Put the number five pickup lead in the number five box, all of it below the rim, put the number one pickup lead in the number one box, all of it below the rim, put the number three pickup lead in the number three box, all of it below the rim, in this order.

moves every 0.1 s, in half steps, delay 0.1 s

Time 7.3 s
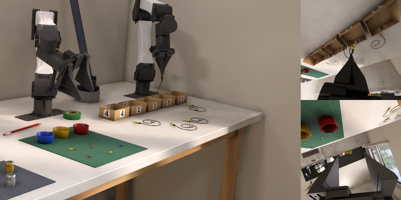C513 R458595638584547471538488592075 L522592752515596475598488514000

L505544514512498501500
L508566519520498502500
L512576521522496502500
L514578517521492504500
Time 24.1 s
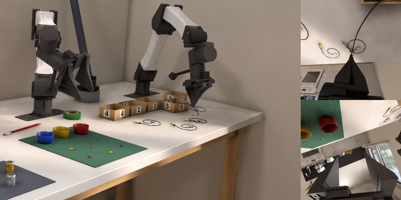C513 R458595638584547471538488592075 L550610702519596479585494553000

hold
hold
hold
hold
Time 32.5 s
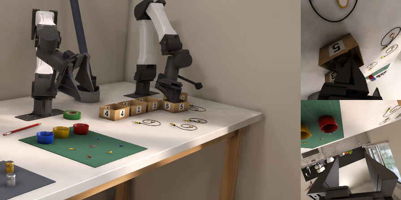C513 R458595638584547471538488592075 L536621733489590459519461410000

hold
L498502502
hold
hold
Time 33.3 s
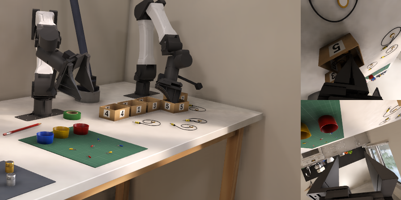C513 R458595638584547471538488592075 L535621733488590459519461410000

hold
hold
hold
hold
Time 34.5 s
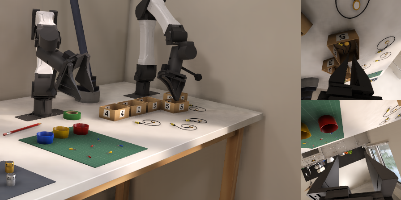C513 R458595638584547471538488592075 L537612735486594469542477412016

L525486491517470512500
L523488492517472512500
L519490494515476510500
L518492496511480509500
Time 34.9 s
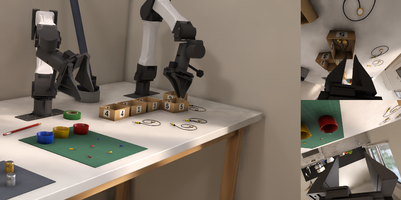C513 R458595638584547471538488592075 L541609733483596477560492421020

hold
hold
L502500498
hold
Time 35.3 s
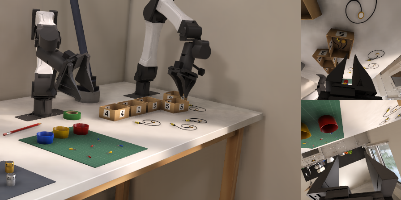C513 R458595638584547471538488592075 L543608733481596480567498426020

L502504500
L498520500502496502500
L496538500
L496546502504496502500
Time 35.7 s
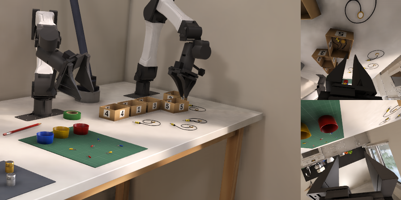C513 R458595638584547471538488592075 L543609732481596480567498426020

L498540502502498502500
L498524500
hold
hold
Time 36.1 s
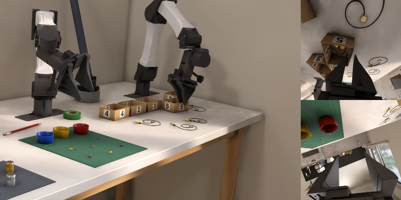C513 R458595638584547471538488592075 L543616733480596481568499427020

L500504502502500500497
hold
L498504500500500502497
L498502500
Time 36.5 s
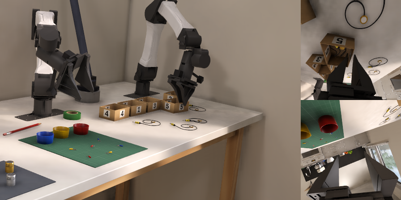C513 R458595638584547471538488592075 L543617733481596481568499427017

L498502500500500500497
L498502500
L500502500502500500497
hold
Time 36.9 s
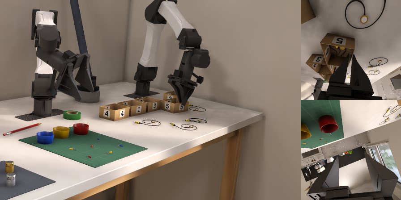C513 R458595638584547471538488592075 L542617733481596481568499427011

L500500500500500500497
L500500500
L498500500
L495494507500500500500
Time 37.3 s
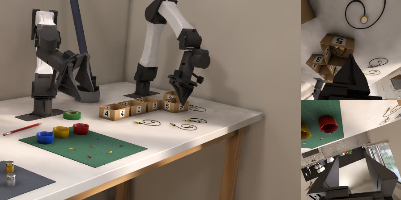C513 R458595638584547471538488592075 L543617733480596481569500427001

L490488517500498500500
L479488532500494500500
L470490543500490500500
L463496550500486500500
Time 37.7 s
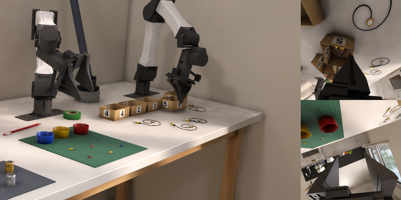C513 R458595638584547471538488592075 L540615737481596481570500429001

L461500554500486500500
L465504548500488500500
L470506539500492500500
L479510526
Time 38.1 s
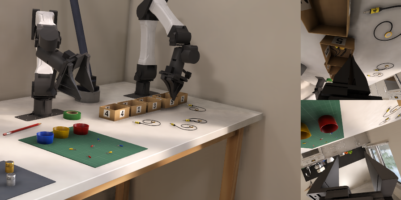C513 R458595638584547471538488592075 L533616747482596479576500435001

L486510518
hold
hold
L496504504
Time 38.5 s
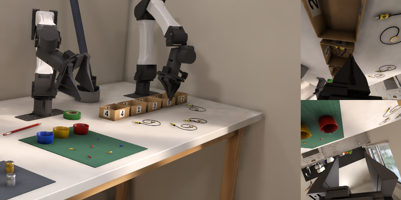C513 R458595638584547471538488592075 L531617749483596478577499436001

hold
L496504504502500500520
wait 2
L498502504
L498498504
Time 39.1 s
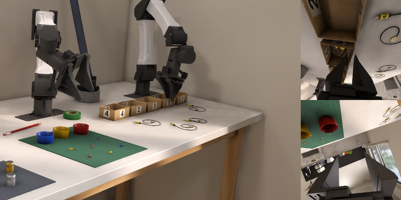C513 R458595638584547471538488592075 L531617749483596478577499436021

L499480506
L503458506
L510442495500494498500
L514444484498488498500
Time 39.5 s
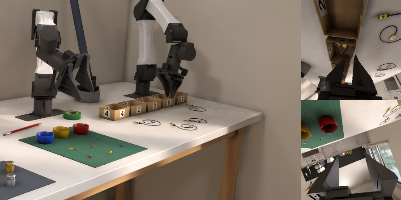C513 R458595638584547471538488592075 L531612750483596480577500436021

L514462478498476498500
L511484475498466498500
L513498472498460498500
L514498464498458498500
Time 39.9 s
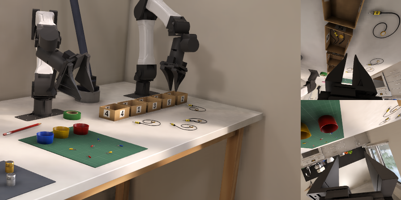C513 R458595638584547471538488592075 L533606747487596476585499448021

L516498458496458498500
L516500458496458496500
L516500460498458496500
L516500458498458498500
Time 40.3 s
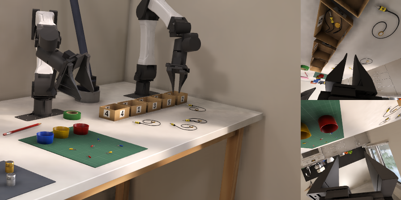C513 R458595638584547471538488592075 L536606739497596471597496478021

L516500458496458498500
L516500458496460496500
L516500458498458496500
L516500458498458498500
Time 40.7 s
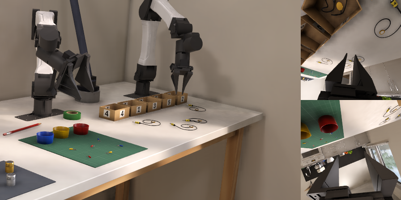C513 R458595638584547471538488592075 L539606731507595470600495506021

L516500460496458498500
L516500460496460496500
L516500460498458496500
L516500458498458498500
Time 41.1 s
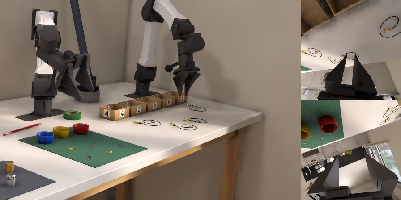C513 R458595638584547471538488592075 L542606724517594472594494534021

L516500460496458498500
L514500462496458496500
L513500467498458496500
L513500468498458498500
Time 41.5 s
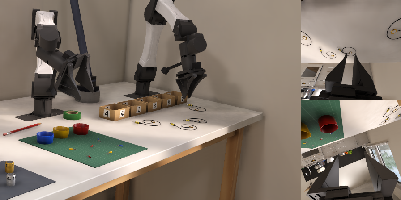C513 R458595638584547471538488592075 L545606716526593475580493560021

L511502475498458498500
L510502477498458498500
L508502479498460498500
L511506473498460498500
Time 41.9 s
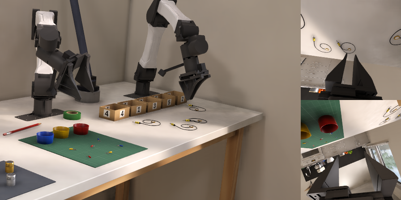C513 R458595638584547471538488592075 L547606711533593483560494580021

L519518454498462496500
L523530435498462496500
L520534442498468498500
L514530460500474500500
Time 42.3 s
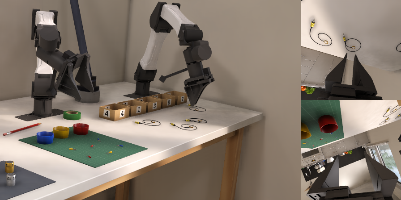C513 R458595638584547471538488592075 L551609702539592490537495593021

L508520479500482500500
L505512487500488498500
hold
L502504496500498500500
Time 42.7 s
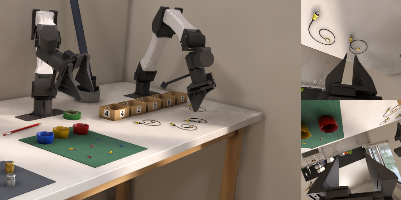C513 R458595638584547471538488592075 L552613698540592494526495596021

hold
hold
L500518496502508500500
L502534496504514502500
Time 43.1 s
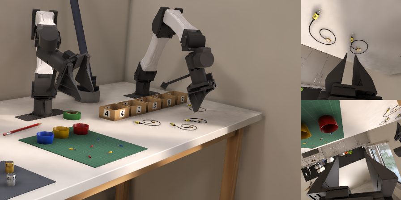C513 R458595638584547471538488592075 L553613698540592494526495596021

L500540498504512502500
L496536498
L500530502
L500528500
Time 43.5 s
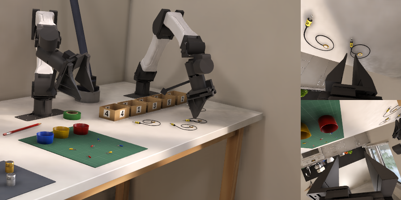C513 R458595638584547471538488592075 L553619697539592493532494594021

L498528500
L500528502
L496520500
L498516502502502502479
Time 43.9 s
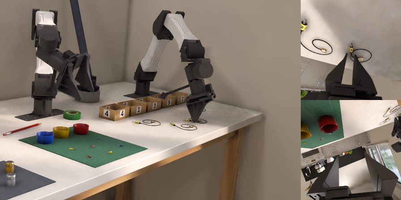C513 R458595638584547471538488592075 L553622697539592492532494594021

L500516502
hold
hold
L497512506
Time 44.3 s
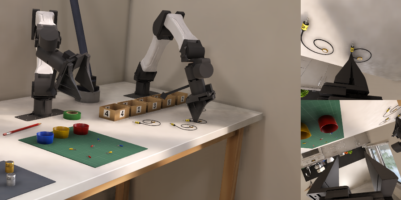C513 R458595638584547471538488592075 L553622696539592491533495594000

L499496506
L501478508
L496460502
L498454500
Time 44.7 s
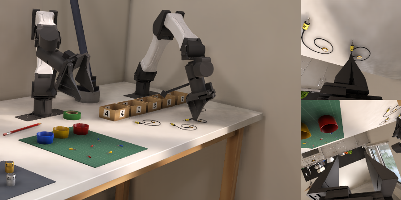C513 R458595638584547471538488592075 L553620697538592493533493594000

L502458500498500498500
L500470498
hold
hold
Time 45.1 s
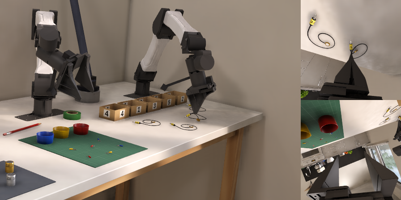C513 R458595638584547471538488592075 L553615697538592493533493594000

hold
hold
hold
hold
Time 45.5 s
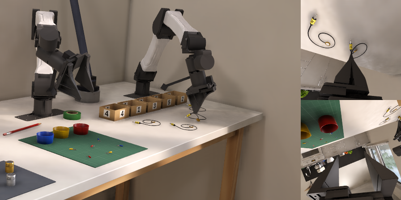C513 R458595638584547471538488592075 L553615697538592493533493594000

L502490498
hold
hold
hold
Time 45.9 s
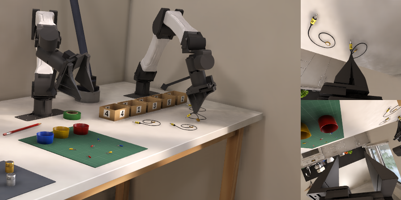C513 R458595638584547471538488592075 L553614697538592493533493594000

L488470501496498500500
L473448507492494503500
L457426511488492505500
L443416512487490507500
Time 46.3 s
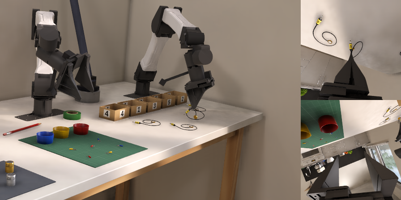C513 R458595638584547471538488592075 L549609698537592491531497595000

L428420520489488509500
L416432525489488509500
L405454530485486512500
L395472535481482514500
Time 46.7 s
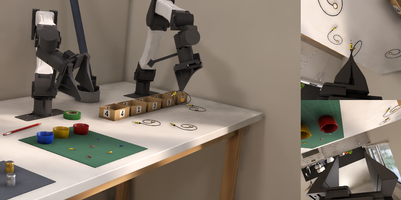C513 R458595638584547471538488592075 L535594701533593486523506597000

L389488538481482514500
L387496534481482512500
L389502534483484512500
L393504533485484512500
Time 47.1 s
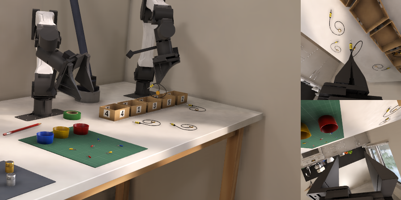C513 R458595638584547471538488592075 L514592708527594477511521597000

L405504532487486509500
L424502526489490507500
L452500517492492505500
L473500509496496502500
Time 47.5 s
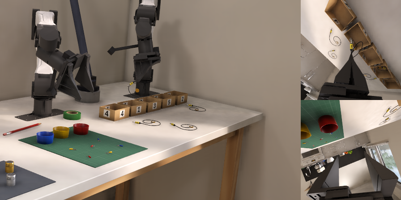C513 R458595638584547471538488592075 L496593713523593471501529596000

L488500503498498500500
hold
L500498502
hold
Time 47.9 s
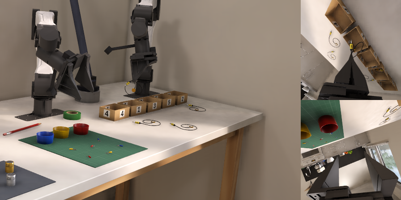C513 R458595638584547471538488592075 L494593714522593471500530595000

hold
L504520498
L506542495
L505564493498502500500
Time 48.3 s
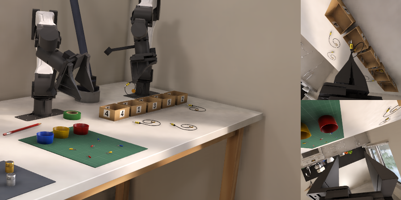C513 R458595638584547471538488592075 L494595714522593471499530595000

L507574489498504504500
L503576488501508508500
L495572488501514512500
L487564489501520510500
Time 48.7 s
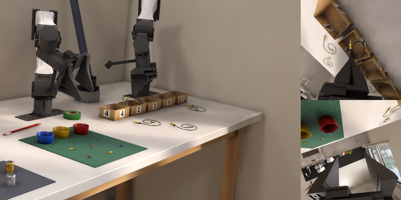C513 R458595638584547471538488592075 L495609711518593469502531595000

L485556490501524508500
L489544493500520504500
L494534499502514502512
L498520504
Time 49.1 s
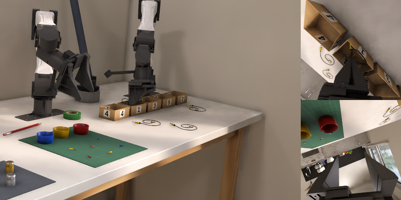C513 R458595638584547471538488592075 L492619709509594467514532594000

hold
hold
L500504502
hold
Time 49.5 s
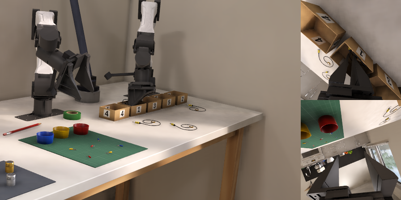C513 R458595638584547471538488592075 L492620709508594468515531594012

hold
hold
hold
hold
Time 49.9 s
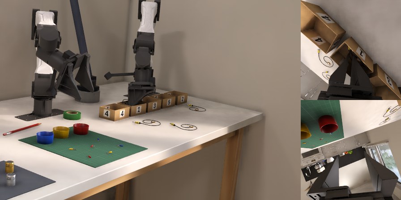C513 R458595638584547471538488592075 L492620709509594468515531594012

hold
hold
hold
hold
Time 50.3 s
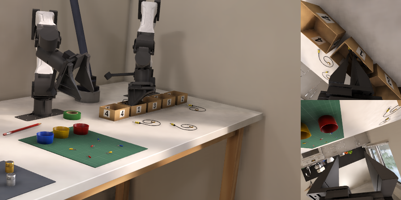C513 R458595638584547471538488592075 L492620709509594468515531594012

hold
hold
hold
hold
